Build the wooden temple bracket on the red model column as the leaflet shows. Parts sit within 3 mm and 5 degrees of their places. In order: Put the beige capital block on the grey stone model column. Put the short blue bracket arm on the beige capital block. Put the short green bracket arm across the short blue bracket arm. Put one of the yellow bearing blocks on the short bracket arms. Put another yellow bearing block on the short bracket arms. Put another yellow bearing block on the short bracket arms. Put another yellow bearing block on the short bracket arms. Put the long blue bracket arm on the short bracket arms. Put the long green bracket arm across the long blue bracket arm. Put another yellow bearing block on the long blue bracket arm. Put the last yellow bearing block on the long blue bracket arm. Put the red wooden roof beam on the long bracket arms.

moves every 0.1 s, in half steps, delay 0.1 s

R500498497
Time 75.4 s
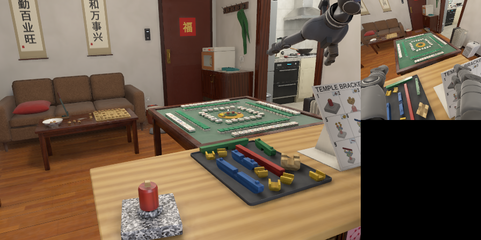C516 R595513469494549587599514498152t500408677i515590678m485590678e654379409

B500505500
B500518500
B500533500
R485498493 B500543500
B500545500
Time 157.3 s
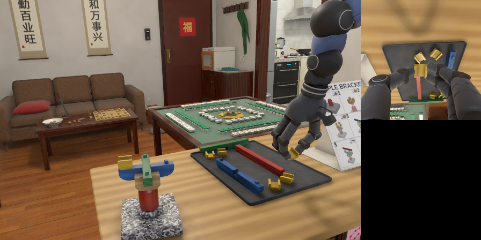C516 R574578432486594531404495471027t500474676i515524678m485524678e676444433

R407474472525502514500e401490511
R403472472516502511500e396486504
R398470473507504510500e400486499
R398470473503504508500e406488494
R400472472502502506500e412490492
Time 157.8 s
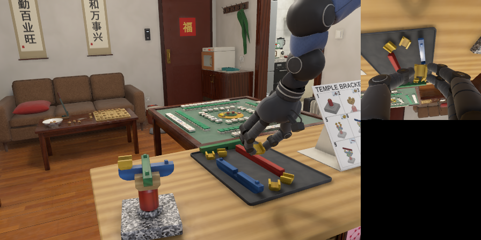C516 R547571426478587544404489473027t500474676i515524678m485524678e646439434

R400470472499502506500e414490489
R398470473499502506500e419492488
R398472473498502504500e423496487
R399470475490502500500e432498485
R402470478479502495500e443502487
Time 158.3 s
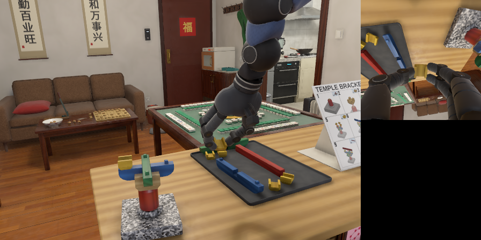C516 R520563420477588541404486476027t500474676i515524678m485524678e622436429

R409472480473502490500e447508489
R415474483469502488500e447514489
R419476485468500487500e443516487
R421476484467500485500
R414476481468502484500
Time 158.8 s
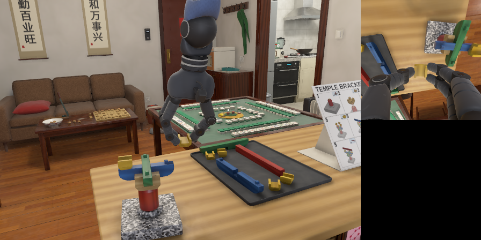C516 R497557415489598514402492481027t500474676i515524678m485524678e606438425

R409480480472502486500
R413490480483500490500e408518463
R426498480492500496500e421512464
R452508486
R474514492
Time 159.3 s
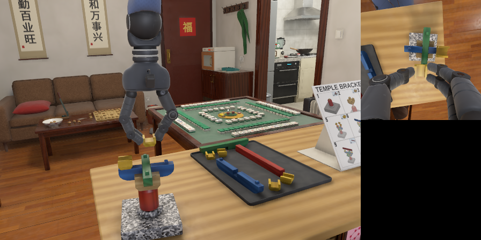C516 R477555410497600499401497483027t500474676i515524678m485524678e586441417

hold
R500502500
hold
R500498497
hold
hold
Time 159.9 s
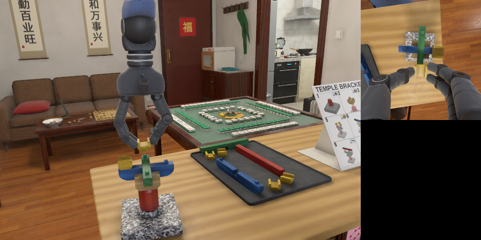C516 R475557410497600500401497483027t500474676i515524678m485524678e583443416

R502498499
hold
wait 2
R500500497
R502506496
R502510496
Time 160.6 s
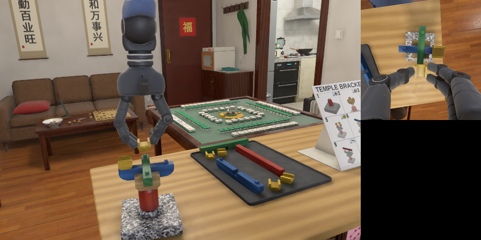C516 R475558410497600500401497483027t500474676i515524678m485524678e583444416

R500510497
R500508497
R500506497
R500504497
R500504497
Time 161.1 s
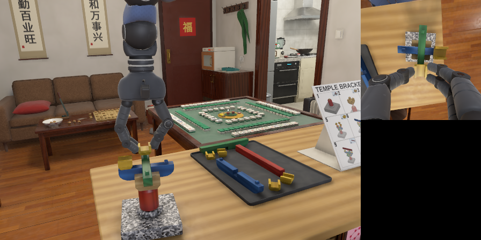C516 R475561409497600500401497483027t500474676i515524678m485524678e583446416

R500504497
R499506498
R499506498
R499506498
R500502497501498502500
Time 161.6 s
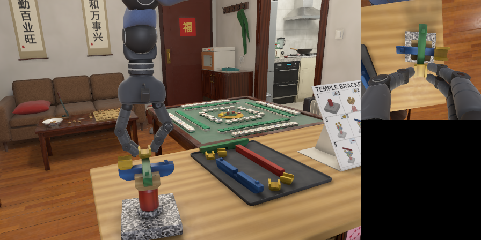C516 R475563409497600500401497483027t500474676i515524678m485524678e583447417

R500500497
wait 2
Rt500507498i500494498m500494498
Rt500502500i500498500m500498500
Rt500499500i500501500m500501500
Rt500498500i500503500m500502500
Rt500498500m500502500
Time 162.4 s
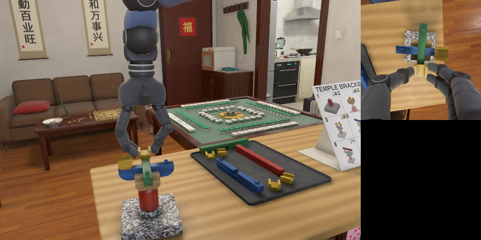C516 R475563409496600500402496482030t500473676i515526678m485525678e583447417

hold
R500494497t500498500i500502500m500503500
R502480499i500503500m500504500
R504468499t500498500i500503500
R518462501500502500500t500498500
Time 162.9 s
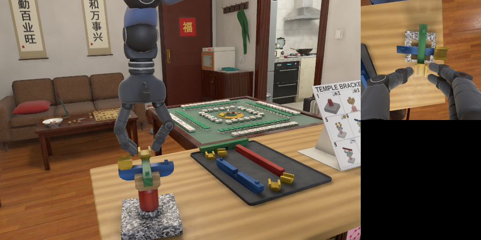C516 R476560410496600500402496482037t500470676i515529678m485529678e584445417

R535464504
R555472507507506502500e558474522
R570482511515508507500e572474527
R579490509521510512500e581478529
R580498508528512514500e579482526
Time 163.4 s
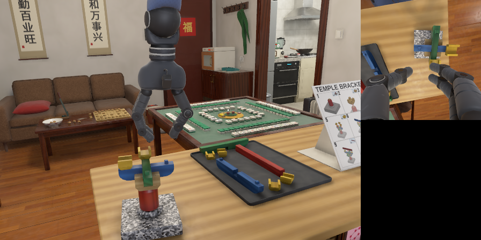C516 R491554412491599510401492488039t500469676i515530678m485530678e601438423

R578506507531512515500e566482519
R575512507531512515500
R579518509531514512500
R584524510528514511500
R590530511522514509500e534500509
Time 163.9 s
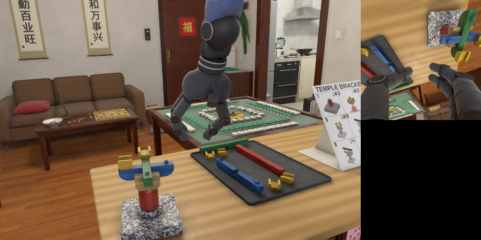C516 R510557416481591537402482495039t500469676i515530678m485530678e613434426

R597536513512516503500e529478499
R596538516498516497500e543476501
R593538518482516493500e572502517
R586538519473516490500
R581536519466514488500e605556537
